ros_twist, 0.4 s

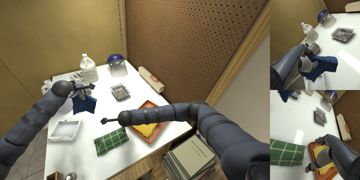R 504 -42 998, -6 1 -100, 99 -12 -6, 96, tips 15 -9 124, 21 102 125, 4 103 126, -13 103 122, -28 102 103. L 638 163 1152, 12 0 -99, -99 -1 -12, 0, tips 14 -46 121, 21 -60 125, 4 -58 125, -12 -54 121, -27 -56 110. Base. Head -14 42. Camera 132 -20 1618, 72 -18 -67, -24 -97 0

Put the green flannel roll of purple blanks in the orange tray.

right_twist: {linear: {x: -0.036, y: 0.147, z: -0.083}, angular: {x: 0.00, y: -0.10, z: 0.54}}
right_gripper: {position: 0.096}
right_thumb: {thumb_x: -0.001, thumb_y: -0.008, thumb_z: -0.002}
right_index: {index_x: 0.002, index_y: 0.002, index_z: -0.002}
right_middle: {middle_x: 0.000, middle_y: 0.004, middle_z: 0.000}
right_ring: {ring_x: 0.000, ring_y: 0.005, ring_z: 0.000}
right_little: {little_x: 0.000, little_y: 0.000, little_z: 0.000}
left_twist: {linear: {x: 0.023, y: 0.001, z: 0.000}, angular: {x: 0.01, y: -0.03, z: 0.06}}
left_gripper: {position: 0.000}
left_thumb: {thumb_x: 0.000, thumb_y: 0.000, thumb_z: 0.000}
left_index: {index_x: 0.000, index_y: 0.000, index_z: 0.000}
left_middle: {middle_x: 0.000, middle_y: 0.000, middle_z: 0.000}
left_ring: {ring_x: 0.000, ring_y: 0.000, ring_z: 0.000}
left_little: {little_x: 0.000, little_y: 0.000, little_z: 0.000}
cmd_vel: {linear: {x: 0.000, y: 0.000}, angular: {z: 0.000}}
head: {pan: 0.00, tilt: 0.00}
